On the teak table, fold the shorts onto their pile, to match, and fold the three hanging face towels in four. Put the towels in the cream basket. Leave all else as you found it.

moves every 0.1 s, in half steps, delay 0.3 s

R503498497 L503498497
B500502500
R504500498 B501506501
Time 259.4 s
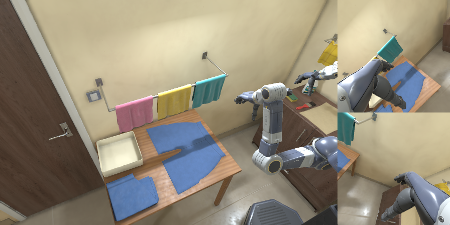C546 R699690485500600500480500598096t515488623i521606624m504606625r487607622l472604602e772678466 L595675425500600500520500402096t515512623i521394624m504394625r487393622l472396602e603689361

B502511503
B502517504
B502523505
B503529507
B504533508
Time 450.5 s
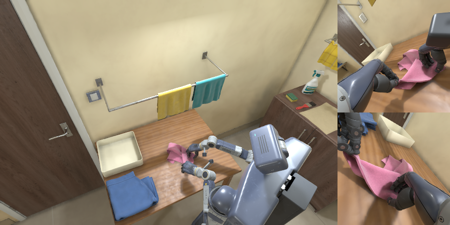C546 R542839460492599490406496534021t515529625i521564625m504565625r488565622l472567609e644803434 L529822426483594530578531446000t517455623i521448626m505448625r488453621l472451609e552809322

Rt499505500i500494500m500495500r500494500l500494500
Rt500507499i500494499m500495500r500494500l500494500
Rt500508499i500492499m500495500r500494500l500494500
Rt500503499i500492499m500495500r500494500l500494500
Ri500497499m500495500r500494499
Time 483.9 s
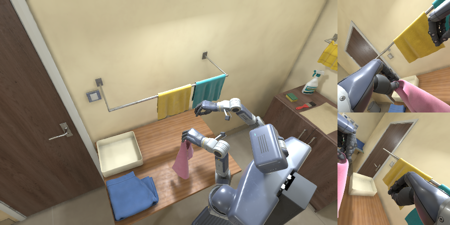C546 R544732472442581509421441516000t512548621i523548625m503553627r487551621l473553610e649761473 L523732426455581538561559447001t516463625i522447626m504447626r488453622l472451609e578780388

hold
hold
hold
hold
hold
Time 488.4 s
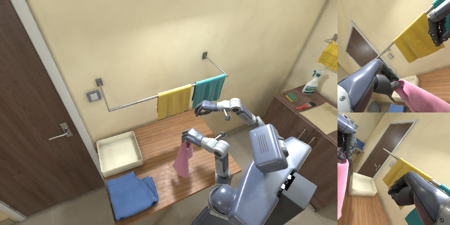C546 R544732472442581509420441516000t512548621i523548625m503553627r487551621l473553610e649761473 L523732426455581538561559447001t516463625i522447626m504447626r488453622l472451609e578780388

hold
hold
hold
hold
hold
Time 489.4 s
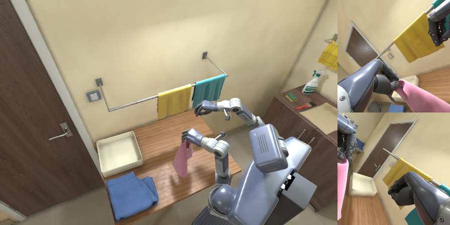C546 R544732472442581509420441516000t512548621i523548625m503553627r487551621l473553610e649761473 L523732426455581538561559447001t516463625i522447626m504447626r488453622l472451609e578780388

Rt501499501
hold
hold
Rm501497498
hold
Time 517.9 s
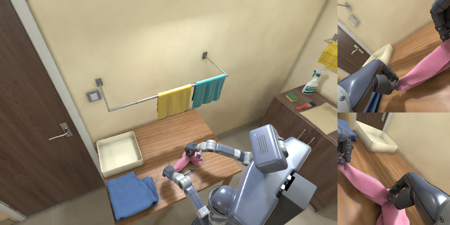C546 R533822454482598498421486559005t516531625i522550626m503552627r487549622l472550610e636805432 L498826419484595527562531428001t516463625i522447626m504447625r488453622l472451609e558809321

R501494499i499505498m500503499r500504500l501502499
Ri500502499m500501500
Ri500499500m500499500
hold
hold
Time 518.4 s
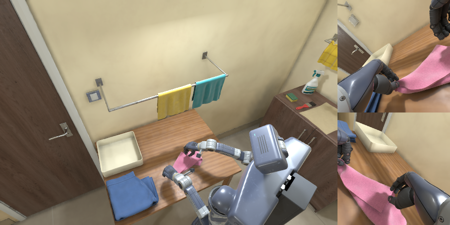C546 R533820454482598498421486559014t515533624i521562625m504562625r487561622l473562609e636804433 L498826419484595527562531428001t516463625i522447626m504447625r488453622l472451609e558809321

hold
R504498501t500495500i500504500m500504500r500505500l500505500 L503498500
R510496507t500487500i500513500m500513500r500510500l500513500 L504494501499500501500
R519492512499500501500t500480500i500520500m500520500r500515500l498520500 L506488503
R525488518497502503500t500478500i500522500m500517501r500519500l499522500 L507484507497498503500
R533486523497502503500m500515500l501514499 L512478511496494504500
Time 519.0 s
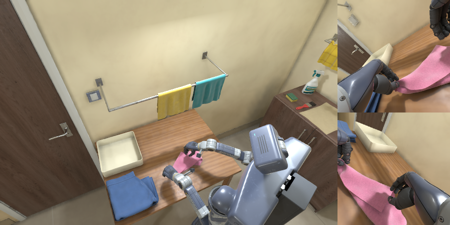C546 R534820454482598498421486559018t515530624i521563625m504563625r487564622l472566609e636804433 L498826419484595527562531428001t516463625i522447626m504447625r488453622l472451609e558809321

R539484529496502504500r500512500e524502489 L515472514495494506500
R542484529493504504500t500497500l501501500e524502487 L517468516493494507500
R542484526492506506500e518504481 L519466521493492507500
R540484522490506507500e515506473 L522462523493490507500
R540484519490508507500e512506470 L523456525492490509500
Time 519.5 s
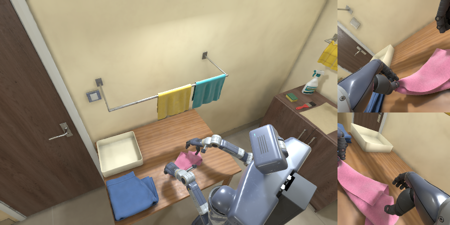C546 R541817461479598496422486561066t515506625i521588625m504587625r487587622l472590609e641805430 L500820422479595522563531429001t516463625i522447626m504447625r488453622l472451609e558810325

R542486520489510509500 L528450529490490513500
R543488519486512512500 L532448533489488514500
R543488519483516515500 L535444536488486513500e528486584
R542488517482518516500 L535442539488486513500
R537490516482518516500 L536440540488486513500
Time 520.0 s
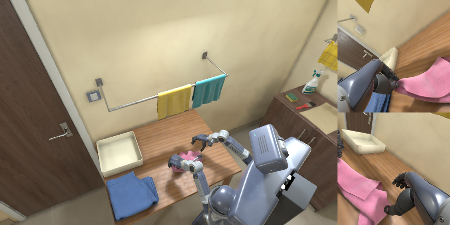C546 R552813466470595488428486568068t515505625i521588625m504588625r487589622l472590609e644807421 L506809429468594513567531432001t516463625i522447626m504447625r488453622l472451609e560809339

R531490513482518516500 L536438540489484514500
R527490509482518516500 L535440539489486514500
R523492508483520515500 L533442534488488513500
R518492504485520513500 L531442532489488512500
R514492500486520515500 L528444532492490512500
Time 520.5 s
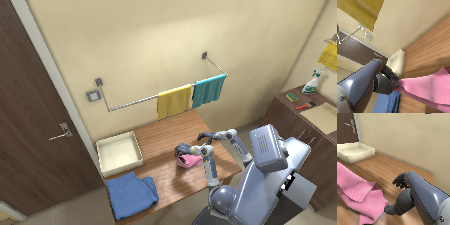C546 R561810471453586479443489581068t515505625i521588625m504588625r487589622l472590609e641809408 L516793440456590497572533439001t516463625i522447626m504447625r488453622l472451609e568803361

R514492497488524513500 L526446530492490512500
R513492495489526514500 L525446529490490510500
R513492493489526514500e432482435 L525446529492492509500
R512494490491526516500e432476435 L523446530492492509500
R511494488492526514500e437470435 L523448528492490509500
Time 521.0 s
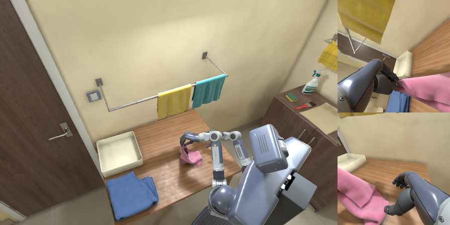C546 R565807472438576479462494592068t515505625i521588625m504588625r487589622l472590609e631809396 L523777449447583483574535443001t516463625i522448626m504447626r488453622l472451609e573792378

R511494488492526514500e445466439 L522448526493492507500
R511492488493524516500e450462445 L523448525492494506500
R510494487495522517500 L520450522492492506500
R507494487496518518500 L518452519493494507500
R507494487498516520500 L517454516493494507500
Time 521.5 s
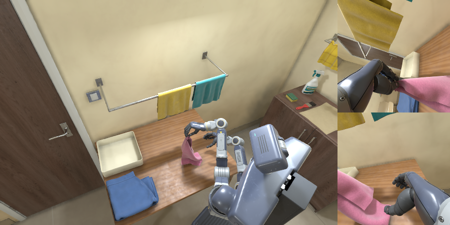C546 R568805470423564491487498599068t515505625i521588625m504588625r487589622l472590609e613802378 L530763457443577473576537446001t516463625i522448626m504447626r488453622l472451609e576778391

R505494489499514521500 L517456514495494506500
R504492487501512523500 L516458512495496506500
R504494487501512523500 L514460511493496504500
R503494489501512523500 L513460510493496504500
R501494487502512524500 L510462507494496503500
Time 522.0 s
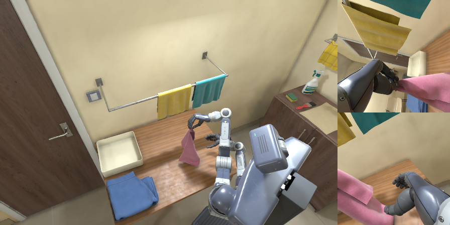C546 R570803468412548502503500600068t515505625i521588625m504588625r487589622l472590609e604792365 L534750462440571464577538449001t516463625i522448626m504447626r488453622l472451609e578763399

R501494487503512523500 L509464505494496503500
R500494489503510520500e490476482 L507470504
R498496490502506516500e490482488 L507476501497498503500
R500496492502504513500 L504484498
L501490499
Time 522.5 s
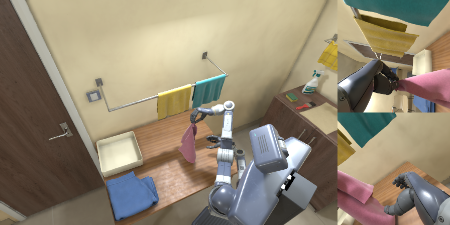C546 R570801466405528514514500599068t515505625i521588625m504588625r487589622l472590609e601784357 L537740465439567457577538449001t516463625i522448626m504447626r488453622l472451609e578749403

R500500497500502503500 L501496499499500499500
R500498497
hold
hold
hold
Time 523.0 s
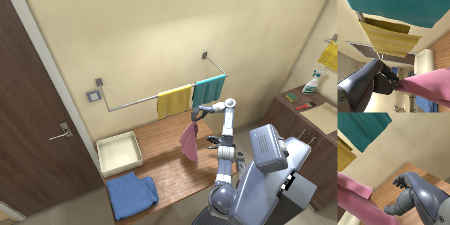C546 R570800465404521517517501598068t515505625i521588625m504588625r487589622l472590609e600781355 L538737465439566455578537449001t516463625i522448626m504447626r488453622l472451609e578744404

hold
L498496496
R498500496
L500498494
hold
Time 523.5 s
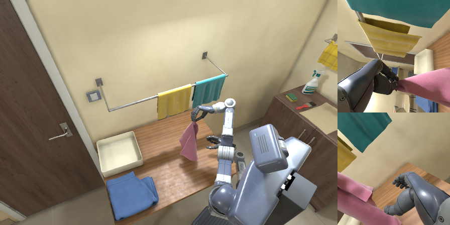C546 R570800465404521517517500598068t515505625i521588625m504588625r487589622l472590609e600781355 L538738465439566455578537449001t516463625i522448626m504447626r488453622l472451609e578744404

R500498497
L500498497
hold
hold
hold
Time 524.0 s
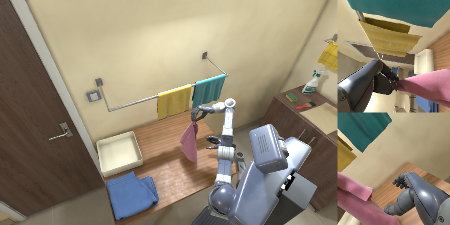C546 R569800465404521517517500598068t515505625i521588625m504588625r487589622l472590609e600781355 L538737465439566455578537449001t516463625i522448626m504447626r488453622l472451609e578744404

hold
hold
hold
hold
hold
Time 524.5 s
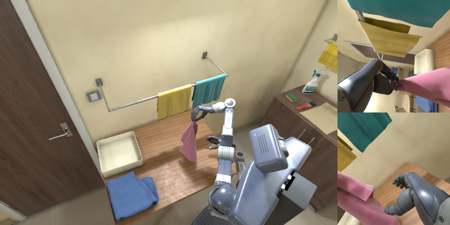C546 R569800465404521517517500598068t515505625i521588625m504588625r487589622l472590609e600781355 L538737465439566455578537449001t516463625i522448626m504447626r488453622l472451609e578744404

hold
hold
hold
hold
hold
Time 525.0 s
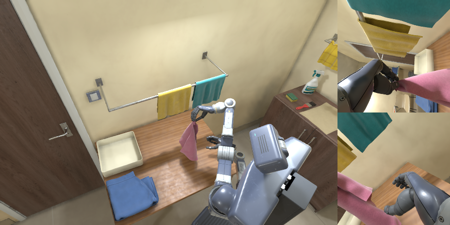C546 R569800465404521517517500598068t515505625i521588625m504588625r487589622l472590609e600781355 L538737465439566455578537449001t516463625i522448626m504447626r488453622l472451609e578744404

hold
hold
hold
hold
hold
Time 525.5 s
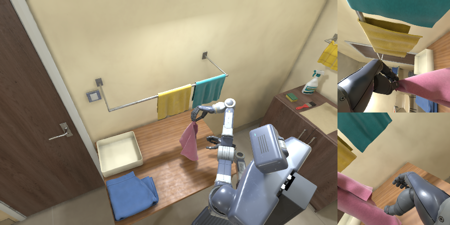C546 R569800465404521517517500598068t515505625i521588625m504588625r487589622l472590609e600781355 L538737465439566455578537449001t516463625i522448626m504447626r488453622l472451609e578744404

hold
hold
hold
hold
hold
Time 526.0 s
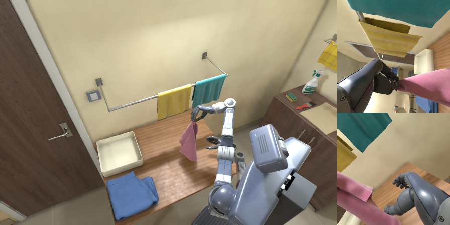C546 R569800465404521517517500598068t515505625i521588625m504588625r487589622l472590609e600781355 L538737465439566455578537449001t516463625i522448626m504447626r488453622l472451609e578744404

hold
hold
hold
hold
hold
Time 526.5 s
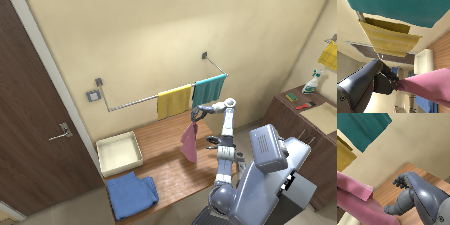C546 R569800465404521517517500598068t515505625i521588625m504588625r487589622l472590609e600781355 L538737465439566455578537449001t516463625i522448626m504447626r488453622l472451609e578744404

hold
hold
hold
hold
hold
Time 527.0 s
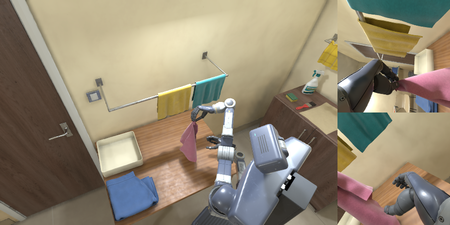C546 R569800465404521517517500598068t515505625i521588625m504588625r487589622l472590609e600781355 L538737465439566455578537449001t516463625i522448626m504447626r488453622l472451609e578744404

hold
hold
hold
hold
hold
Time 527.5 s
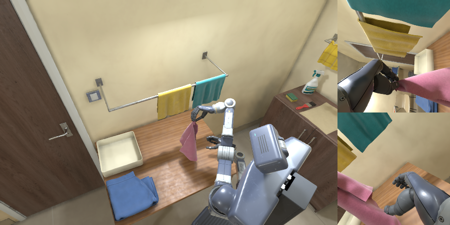C546 R569800465404521517517500598068t515505625i521588625m504588625r487589622l472590609e600781355 L538737465439566455578537449001t516463625i522448626m504447626r488453622l472451609e578744404

hold
hold
hold
hold
hold
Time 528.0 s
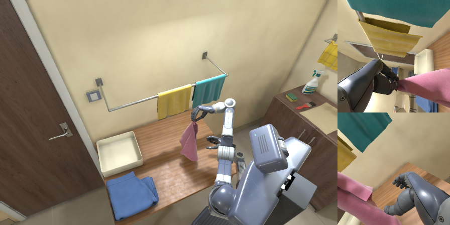C546 R569800465404521517517500598068t515505625i521588625m504588625r487589622l472590609e600781355 L538737465439566455578537449001t516463625i522448626m504447626r488453622l472451609e578744404

R499500499501504501500
R497502500501508501500
R494504503501514501500
R490504505501522501500
R483506506501528501500e487464479
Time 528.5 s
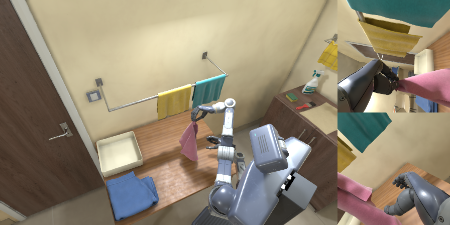C546 R569801465404520519519500598068t515505625i521588625m504588625r487589622l472590609e600780355 L538737465439566455578537449001t516463625i522448626m504447626r488453622l472451609e578744404

R479506508503532503500e501472479
R475506506503530503500e505480483
R470506505500526503500e494482495
R466504507499520501500e479480502
R463502507500514500500e468478508
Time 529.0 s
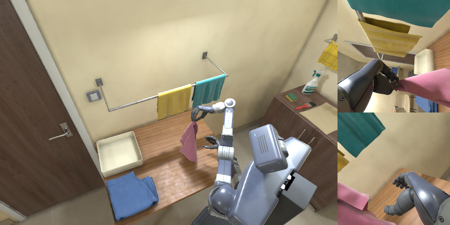C546 R566802468411518541541499591068t515505625i521588625m504588625r487589622l472590609e597773350 L538737465439566455578537449001t516463625i522448626m504447626r488453622l472451609e578744404

R460500504501508501500e471484511
R458498501e476488511
R453496497e479486508
R456494494e480484506
R466494492e489490503
